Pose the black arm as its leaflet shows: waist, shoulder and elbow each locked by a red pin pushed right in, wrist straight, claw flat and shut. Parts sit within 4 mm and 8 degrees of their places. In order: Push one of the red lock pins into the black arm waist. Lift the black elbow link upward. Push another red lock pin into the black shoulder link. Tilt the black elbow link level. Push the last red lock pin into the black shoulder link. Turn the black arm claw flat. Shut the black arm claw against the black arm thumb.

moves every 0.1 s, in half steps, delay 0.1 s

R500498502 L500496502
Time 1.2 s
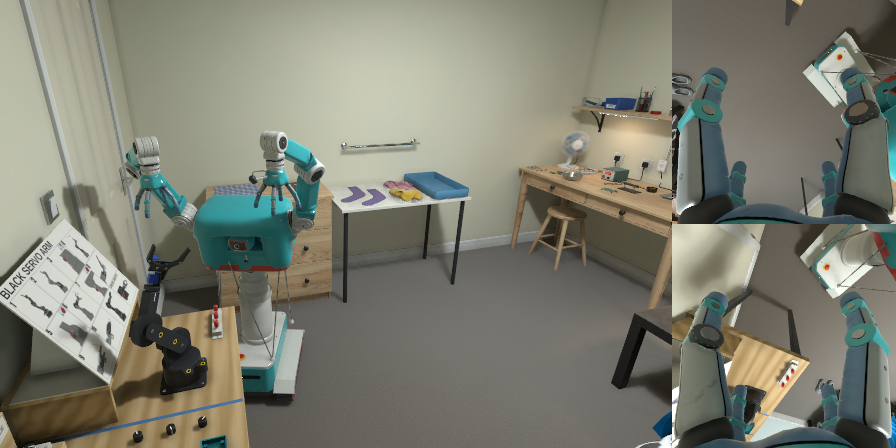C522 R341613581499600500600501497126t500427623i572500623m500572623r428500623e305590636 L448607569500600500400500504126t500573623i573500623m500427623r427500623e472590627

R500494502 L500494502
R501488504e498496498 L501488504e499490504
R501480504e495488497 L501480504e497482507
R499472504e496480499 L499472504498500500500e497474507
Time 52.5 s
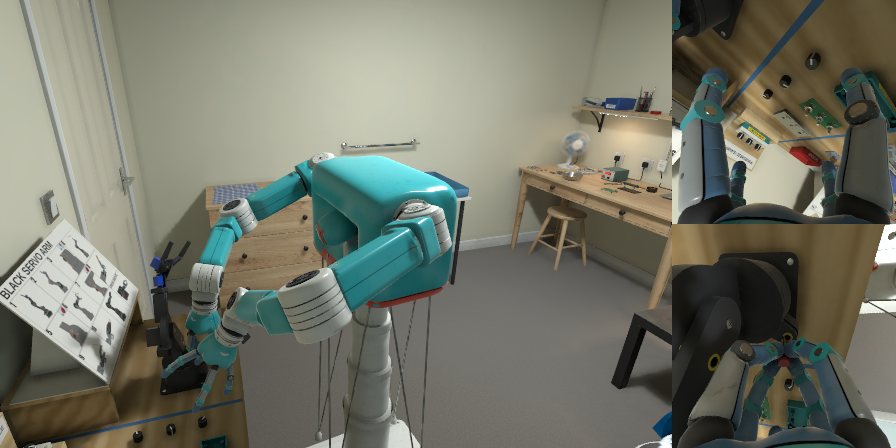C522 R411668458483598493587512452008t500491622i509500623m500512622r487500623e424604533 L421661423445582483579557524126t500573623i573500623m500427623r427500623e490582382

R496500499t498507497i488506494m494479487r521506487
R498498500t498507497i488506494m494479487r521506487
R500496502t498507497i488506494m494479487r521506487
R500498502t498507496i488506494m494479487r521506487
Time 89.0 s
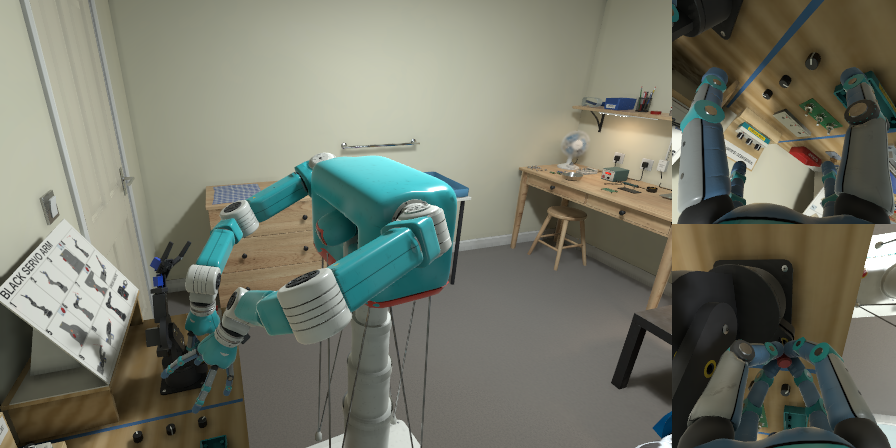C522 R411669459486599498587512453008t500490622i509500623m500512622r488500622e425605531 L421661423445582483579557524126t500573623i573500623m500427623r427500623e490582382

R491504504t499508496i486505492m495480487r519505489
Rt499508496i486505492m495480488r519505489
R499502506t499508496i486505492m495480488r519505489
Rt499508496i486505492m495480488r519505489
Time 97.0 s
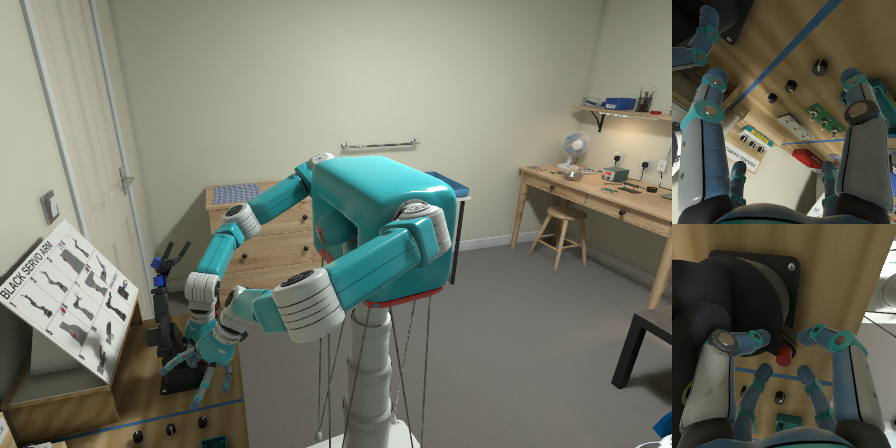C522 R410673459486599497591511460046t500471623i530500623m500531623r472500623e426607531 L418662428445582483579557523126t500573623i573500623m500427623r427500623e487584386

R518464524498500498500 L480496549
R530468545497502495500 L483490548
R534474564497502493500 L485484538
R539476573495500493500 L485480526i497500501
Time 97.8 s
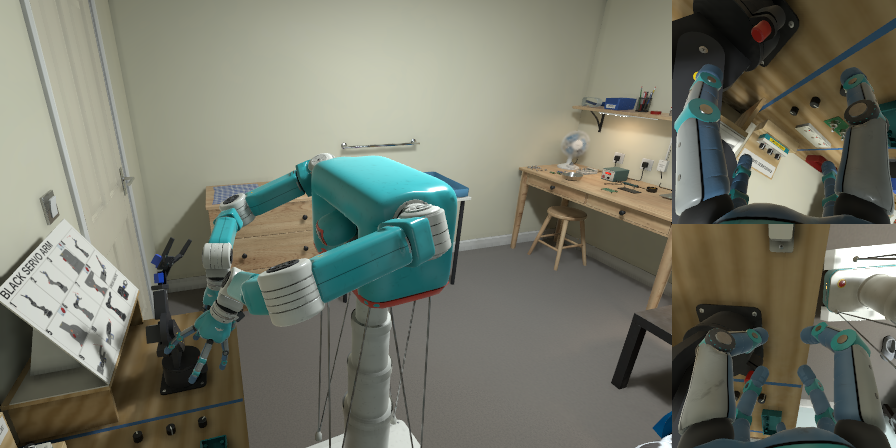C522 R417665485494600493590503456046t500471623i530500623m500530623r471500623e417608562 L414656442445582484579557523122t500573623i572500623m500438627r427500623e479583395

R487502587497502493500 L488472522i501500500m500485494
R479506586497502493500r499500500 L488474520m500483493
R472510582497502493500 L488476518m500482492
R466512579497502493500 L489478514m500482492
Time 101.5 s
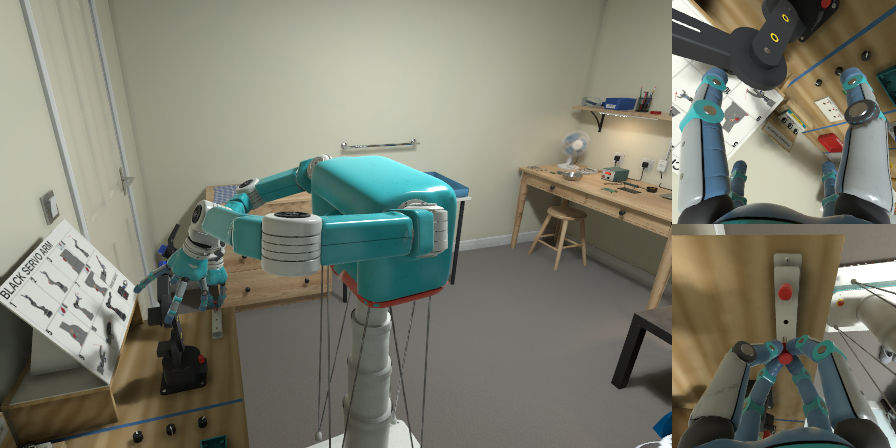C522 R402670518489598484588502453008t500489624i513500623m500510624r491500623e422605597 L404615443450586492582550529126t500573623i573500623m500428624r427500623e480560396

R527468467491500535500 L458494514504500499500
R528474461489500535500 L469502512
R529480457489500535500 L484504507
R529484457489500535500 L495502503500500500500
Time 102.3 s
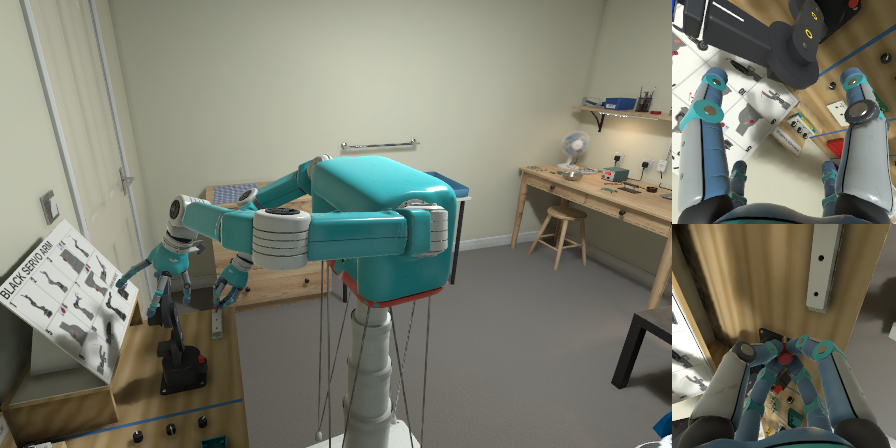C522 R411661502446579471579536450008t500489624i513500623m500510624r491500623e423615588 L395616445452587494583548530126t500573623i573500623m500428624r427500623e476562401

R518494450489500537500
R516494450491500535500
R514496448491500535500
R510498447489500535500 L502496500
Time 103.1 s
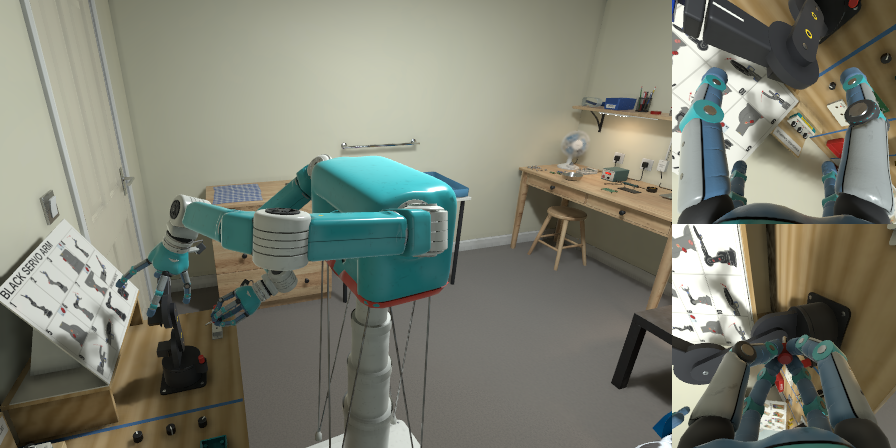C522 R416659478414533462551563442008t500489624i513500623m500510624r491500623e430629561 L396615445451587494583548530126t500573623i573500623m500428624r427500623e476562401

R490500449491500535500
R485500452491500535500
R485500460490498529500
R487498471494498521500
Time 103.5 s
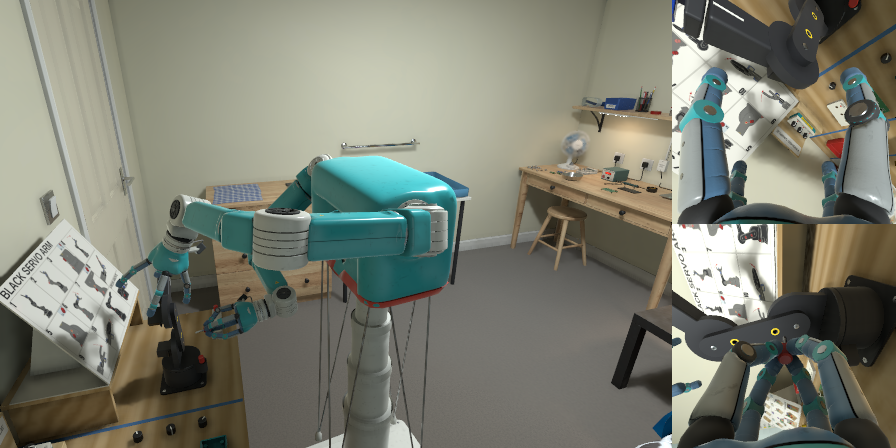C522 R413659467408508461533570437008t500489624i513500623m500510624r491500623e435631550 L396615445451587494583548530126t500573623i573500623m500428624r427500623e476562401

R493498484497500514500m501478486r518500489
hold
hold
hold
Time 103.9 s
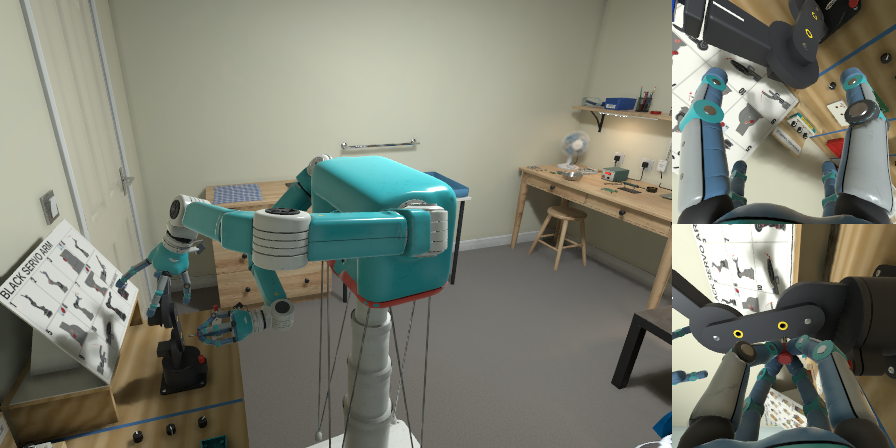C522 R411659464408499460528571435008t500489624i513500623m500510624r491500623e436632548 L396615445451587494583548530126t500573623i573500623m500428624r427500623e476562401

Rm501478486
Rm501478486
R500498500m501478486
Rm501478486
Rm501478486
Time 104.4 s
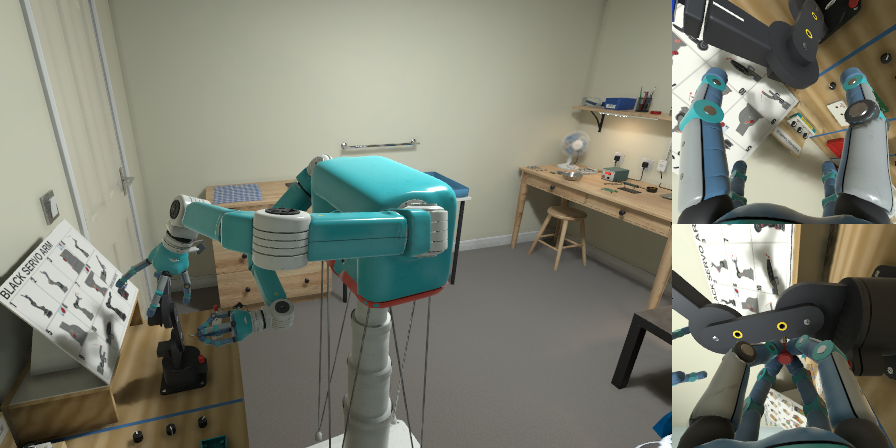C522 R411659464408500460528571435008t500489624i513500623m500510624r491500623e436632548 L396615445451587494583548530126t500573623i573500623m500428624r427500623e476562401

Rm501478486
Rm502478486r517499489
R500496500m502478486
R496496499500504500500m502478486
R494496499500508498500m502478486
R494496499500510498500m502478486
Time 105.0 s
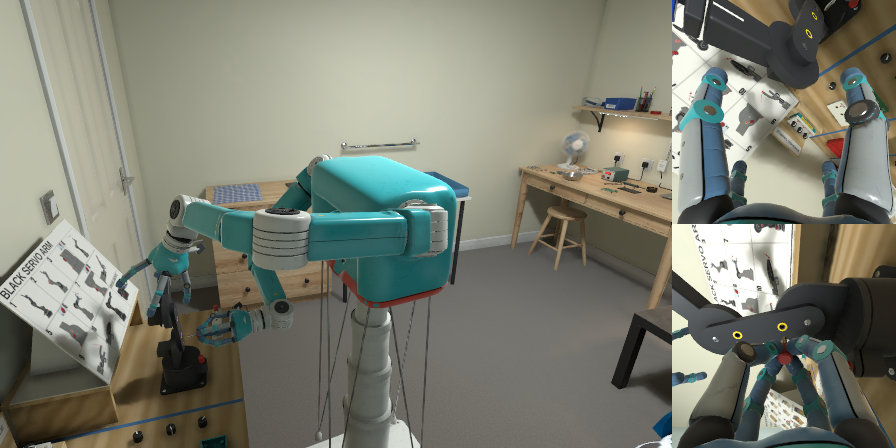C522 R410659464408500461527571435008t500489624i513500623m500510624r491500623e436632548 L396615445451587494583548530126t500573623i573500623m500428624r427500623e476562401

R492496498500510498500m502478486
R490496498500508500500i479499487m502478486
R490496498500506500500i479499487m502478486
R491496496i479499487m502478486
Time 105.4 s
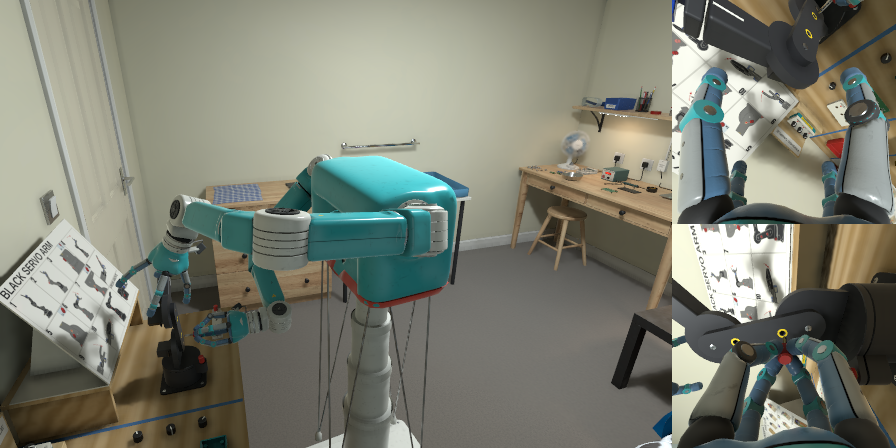C522 R408659464405501468523571433008t500489624i513500623m500510624r491500623e437632545 L396615445451587494583548530126t500573623i573500623m500428624r427500623e476562401

R491496496i479499487m502478486
R490496498i479499487m502478486r517499490
R490498498i479499487m502478486r517499490
R490498498i479499487m502478486r517499490
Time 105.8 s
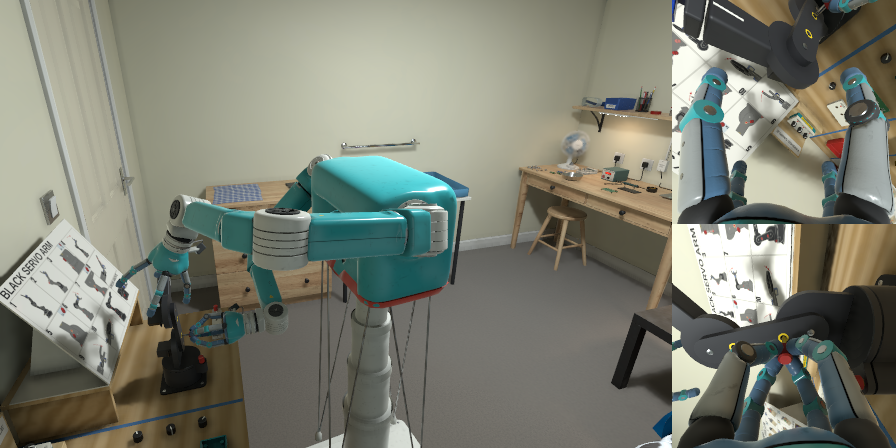C522 R406658463405501469523571433008t500489624i513500623m500510624r491500623e437632544 L396615445451587494583548530126t500573623i573500623m500428624r427500623e476562401

R492498498i479499487m502478486r517499490
R490498498m502478487r517499490
R490498498m502478487r517499490
R488498498i479499487m502478486r517499490
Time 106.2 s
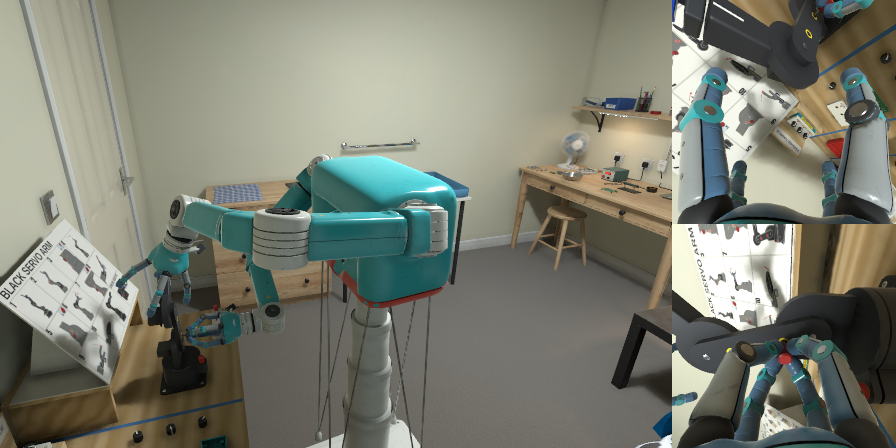C522 R403658462405501469523571433008t500489624i513500623m500510624r491500623e437631544 L396615445451587494583548530126t500573623i573500623m500428624r427500623e476562401

R488498498t501516491i479499487m502478486r517499490
R490498498t501516491i479499487m502478486r517499490
R492498498t501516491i479499488m502478487r517499490
Rt501516491i480499488m502478487r517499490
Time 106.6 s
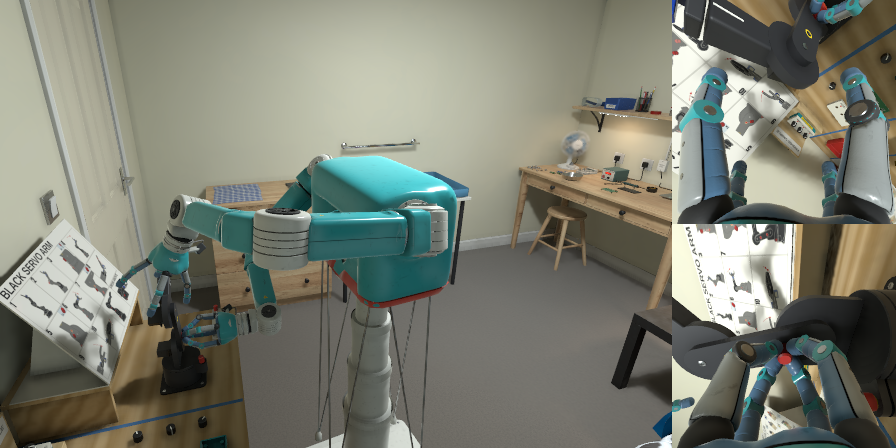C522 R402658462405501469523571433008t500489624i513500623m500510624r491500623e436631544 L396615445451587494583548530126t500573623i573500623m500428624r427500623e476562401

Rt501516491i480499488m502478487r517499490
Rt501516491i479499488m502478487r517499490
Rt501516491i479499488m502478487r517499490
R500498500t501516491i479499488m502478487r517499490
Rt501516491i479499487m503478486r517499490
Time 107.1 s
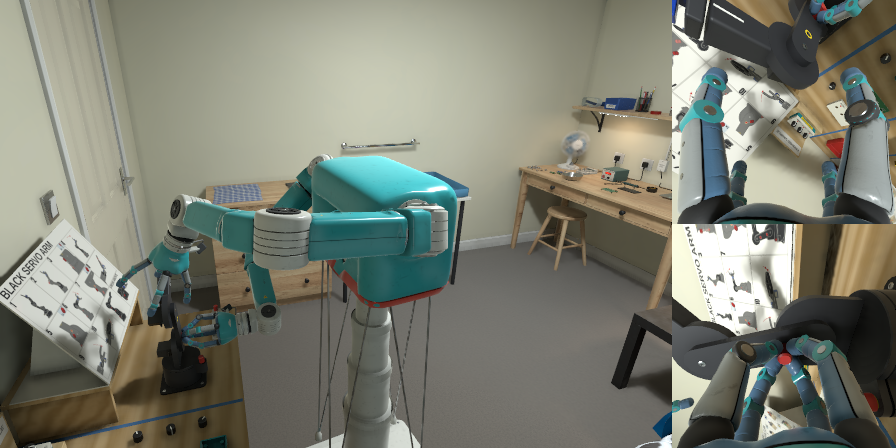C522 R402658462405501469523571433008t500489624i513500623m500510624r491500623e436631544 L396615445451587494583548530126t500573623i573500623m500428624r427500623e476562401

Rt501516491i479499487m503478486r517499490
Rt501516491i479499487m503478486r517499490
R502498500t501516491i479499487m503478486r517499490
Rt501516491i479499487m503478486r517499490
Rt501516491i479499487m503478486r517499490
Rt501516491i479499487m503478486r517499490
R500498500t501513493i483499490m502482489r514499492
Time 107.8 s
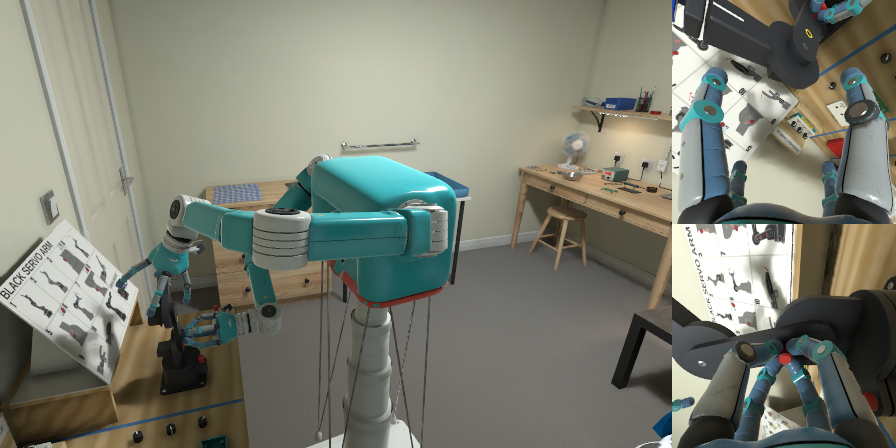C522 R402658462405501469523571433008t500489624i513500623m500510624r491500623e436631544 L396615445451587494583548530126t500573623i573500623m500428624r427500623e476562401

R498498500506500501500t500505498i493500497m501493497r505500498
R496498499511500504500t500499500i501500500m500501500r499500500
R496498499511500504500t500498500i502500500m500502500r498500500
R496498499508500502500t500497500i503500500m500503500r497500500
R496498499504500501500t500496500i504500500m500504500r496500500 L500498502
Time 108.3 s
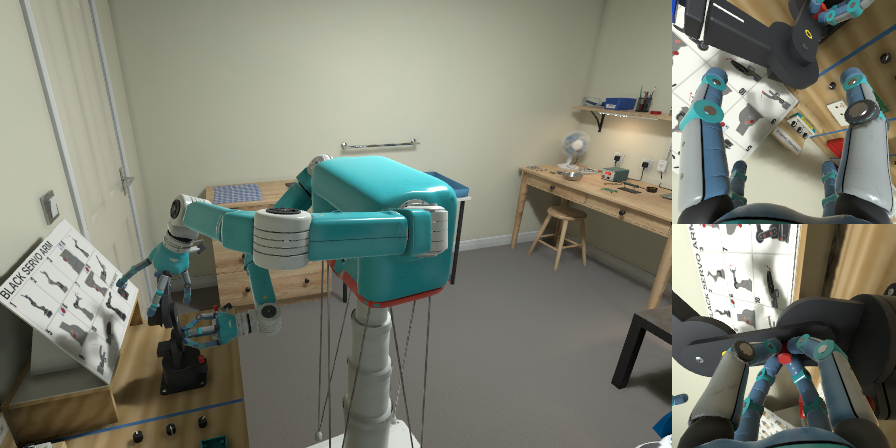C522 R401659462405501469521576438012t500487624i515500624m500512624r489500623e436630544 L396615445451587494583548530126t500573623i573500623m500428624r427500623e476562401

Rt500489499i510500500m500512499r489500500 L501500504
R500496500t500480499i516500500m500517499r483500500 L502510511
R506496503t500480498 L501520516
R518496510500500498500t500484498i513500499 L499522518
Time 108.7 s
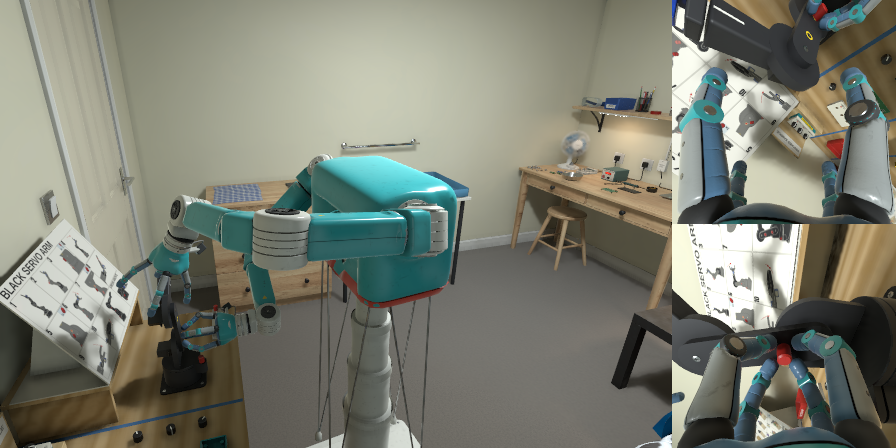C522 R401659462405501469521576439037t500473623i525500623m500524624r477500623e436630544 L396617447451587494583548530126t500573623i573500623m500428624r427500623e475564402

R533496517501500494500t500498500i504500500 L499520518
R539496528503500484500t500504501i499500500 L501516516
R537494542505500474500t500506502 L499512514
R530494553506500467500t500504501 L499512514
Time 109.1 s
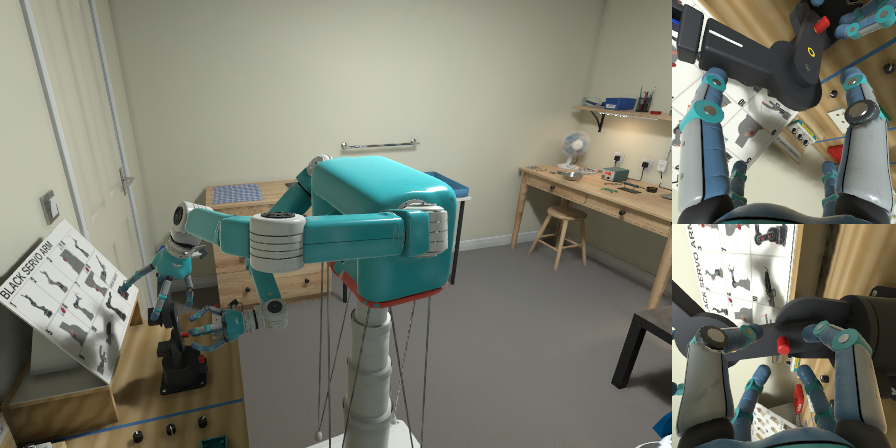C522 R408659466405510469527575440049t500467623i531500623m500530623r471500623e435631550 L395621450451587494582548530126t500573623i573500623m500428624r427500623e474566405

R523494558507500465500 L499510516
R515494560507500465500e478490559 L499510514
R510494563507500465500 L500510512
R506494562506500467500 L498510510i501500499
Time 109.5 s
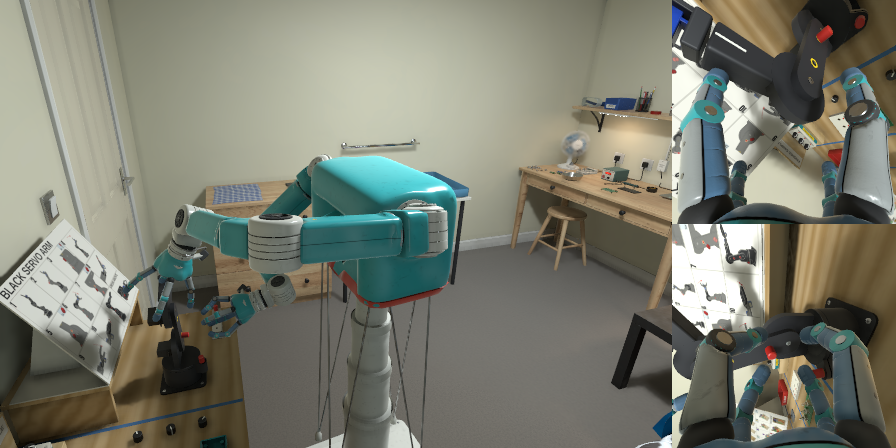C522 R412658479412535470547569444047t500470623i530500623m500530623r470500623e430630563 L394624453451587495582548530126t500573623i572500624m500428624r427500623e473567407

R504496562506502467500 L498506510
R498496563507502465500 L501502506
R496498562509500465500 Li502500499
R494498562507500465500 Li503500499
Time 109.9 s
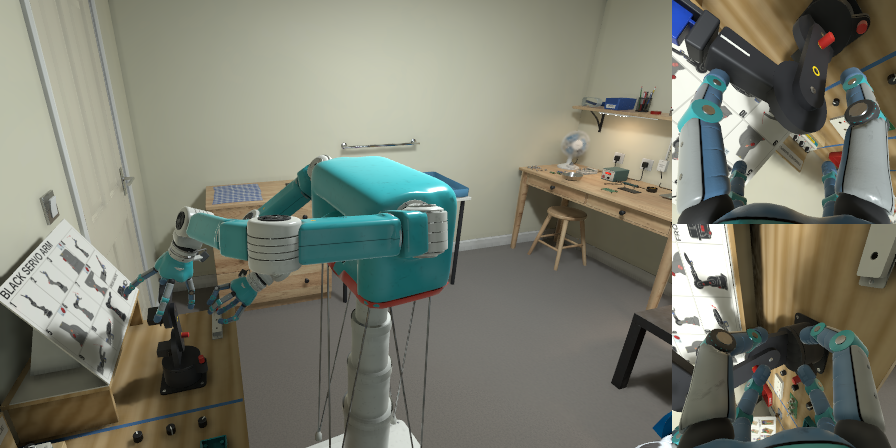C522 R412658492424558472563557447047t500470623i530500623m500530623r470500623e428626577 L394625454451587495582548530126t500573623i571500623m500428624r427500623e472568408

R492500562507500465500
R490500563507500465500
R488502563507500465500
R484504560507500465500
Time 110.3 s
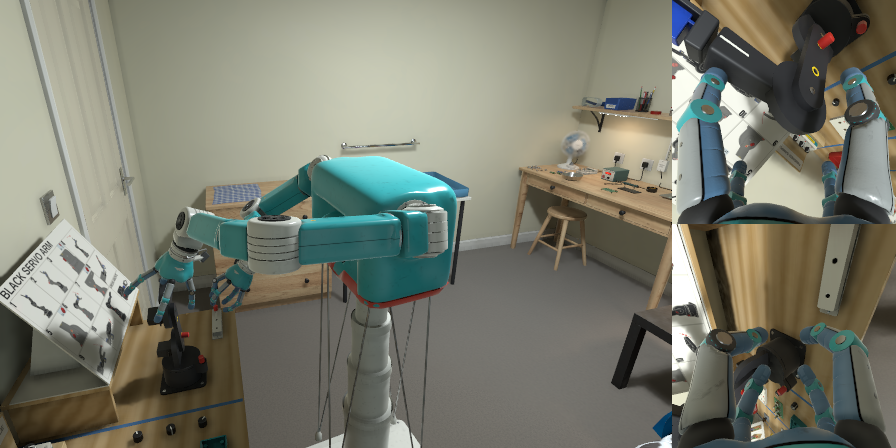C522 R411659506442578476576542450047t500470623i530500623m500530623r470500623e427619591 L394625454451587495583548530126t500573623i573500623m500428624r427500623e472568408

R483506558507500465500
R481510557507502463500
R479512557507502463500
R475516554507500465500
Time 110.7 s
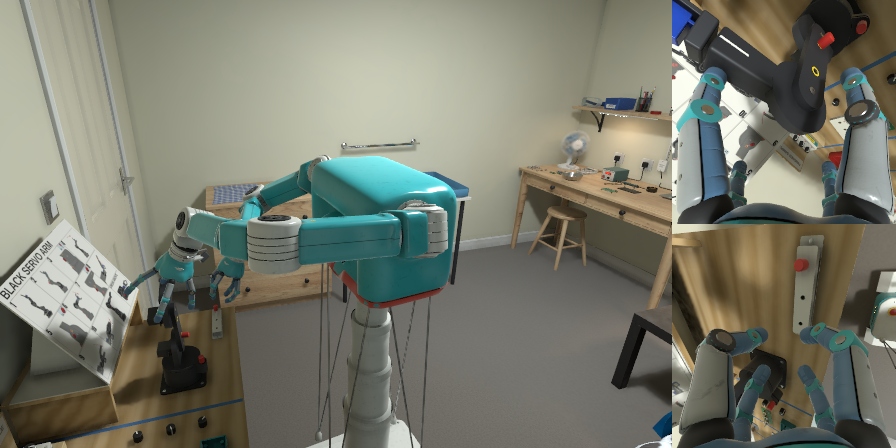C522 R407662518465591481585523452047t500470623i530500623m500530623r470500623e427610602 L394625454451587495583548530126t500573623i573500623m500428624r427500623e472568408

R472520550507500465500
R467526543507500465500
R467530534507500465500
R471528525506500471500
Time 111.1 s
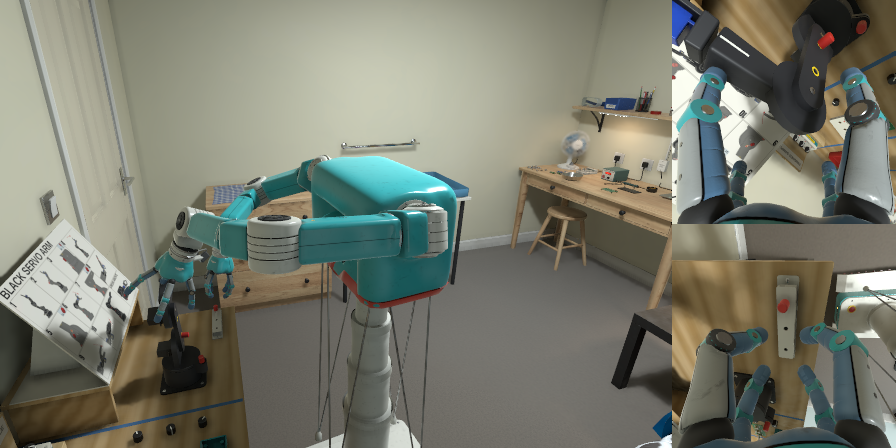C522 R401668528490598486588502453047t500470623i530500623m500530623r470500623e426606605 L394625454451587494583548530126t500573623i573500623m500428624r427500623e472568408

R479522514504500478500
R489514506502500488500 Li500500501
hold
Li499500501
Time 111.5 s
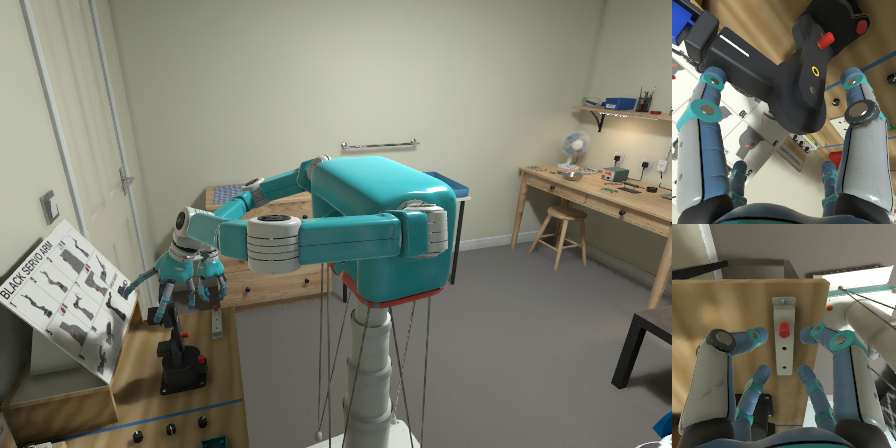C522 R397672531503599488588491453047t500470623i530500623m500530623r470500623e425607602 L394625454451587495583548530126t500573623i574500623m500428624r427500623e472568408

Li499500500
Rt500504500i496500500m500496500r503500500 Li499500500
R502512502t500505500i495500500m500494500r505500500 Li499500500
R500528502t500505500i495500500r505500500 L502500500
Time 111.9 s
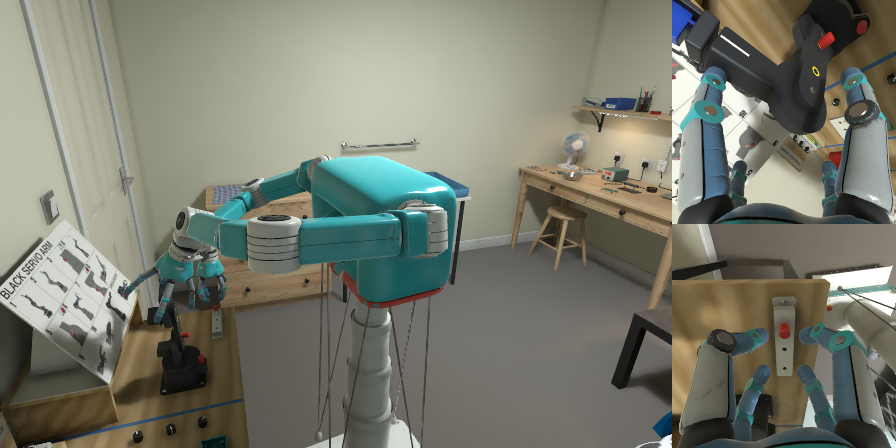C522 R397673531503599488588492453041t500473623i527500623m500527623r472500623e426607602 L394625454451587495583548530126t500573623i574500623m500428624r427500623e472568408

R502538500t500505500i494500500m500494500r505500500 L500504502i498500500
R502538500t500505500i494500500m500494500r505500500 L499506504
R502530502t500505500i494500500m500494500r505500500 L501506504
R500518500t500505500i494500500m500494500r505500500 L501504504
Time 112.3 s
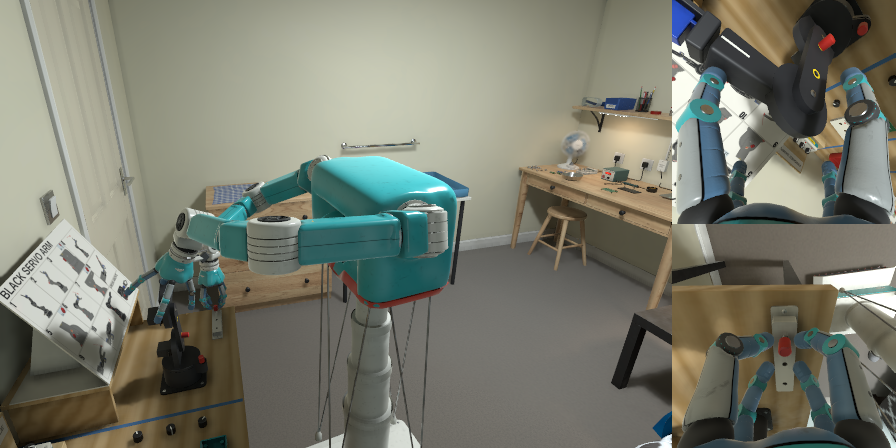C522 R397681531503599488588492453028t500479623i521500623m500521624r478500623e427611601 L394626455451587495582548530126t500573623i573500622m500428624r427500623e472569408

R500506500t500505500i494500500m500494500r505500500
Rt500505500i494500500m500494500r505500500 L502496500i498500501
Rt500505500i494500500m500494500r505500500 L503484496
Rt500505500i494500500m500494500r506500500 L503470493
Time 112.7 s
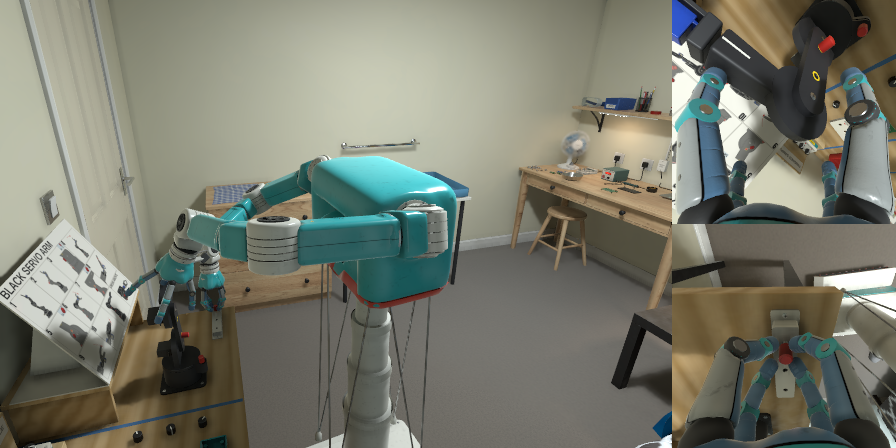C522 R396683531503599488588492453016t500485623i514500624m500514624r483500623e427612600 L394626455451587494583548530126t500573623i572500623m500428624r427500623e472568408

Rt500505500i494500500m500494500r506500500 L509452485i500500501
Rt500506499i493500499m500493499r506500499 L518440479i501500500
Rt500503499i496500498m500495498r503500499 L526440470
Rt500507496i488500493m500487493r511500494 L534448464
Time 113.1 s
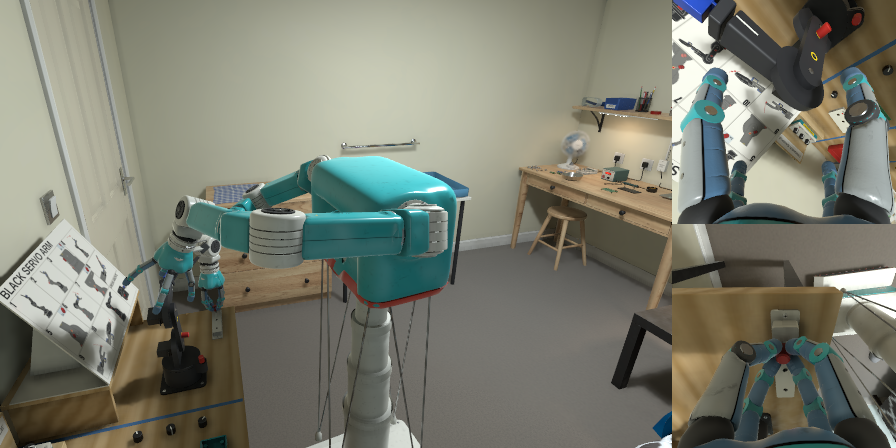C522 R396682531503599488588492453010t500488624i511500625m500512625r487500624e427612600 L397615450451587494583548530126t500573623i572500623m500428624r427500623e475562403

Rt500512492i482500488m500480487r518500489 L539458457
Rt500514491i479500487m500478486r521500487 L544468453
R502492500r520500488 L546474452
R502482500i481500488m500480487 L548480450
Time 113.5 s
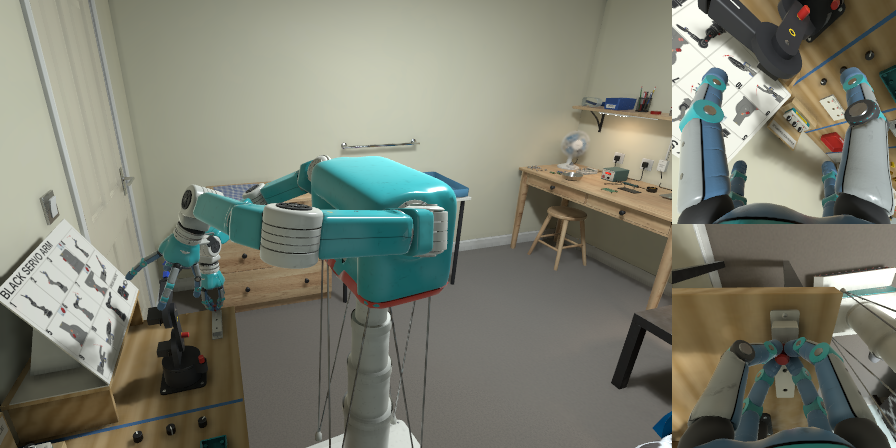C522 R397682531503599488588492453008t500489623i510500623m500510624r488500623e427612600 L406608440451587494582548530126t500573623i573500623m500428624r427500623e484557392

R502464498500500502500 L549486448
R503448496499500506500 L548488450
R510438492495500515500 L541490459
R517438485493500525500 L532494470
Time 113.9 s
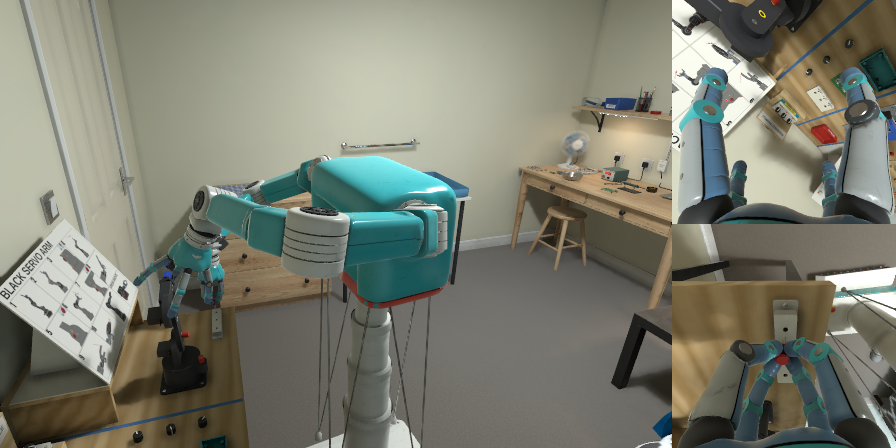C522 R397673530497599487588496453008t500489623i510500623m500510624r488500623e426608603 L415606430451587494582548530126t500573623i573500623m500428624r427500623e493556382

R525444474490500531500 L520496483
R528450463490500533500
R529458457491500535500
R530464451491498535500
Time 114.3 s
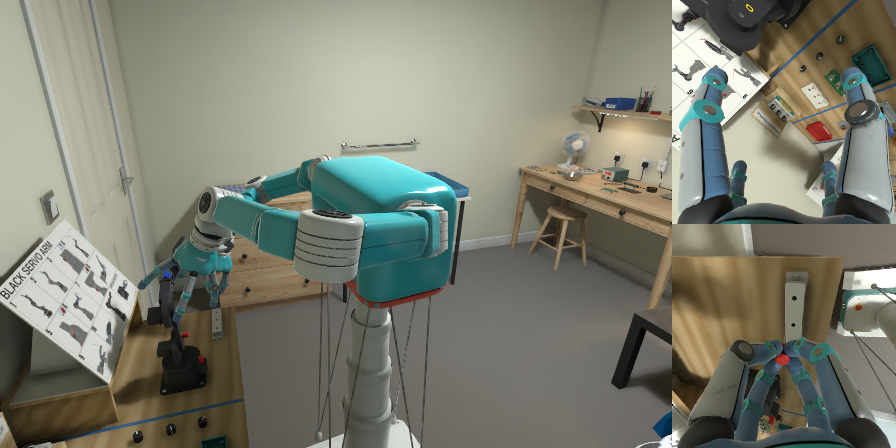C522 R402662523474594480587514452008t500489623i510500623m500510624r488500623e427607605 L418606427451587494583548530126t500573623i573500623m500428624r427500623e496555380

R530466449489498535500
R529468445489500535500
R527472444489500535500
R528474442489500535500
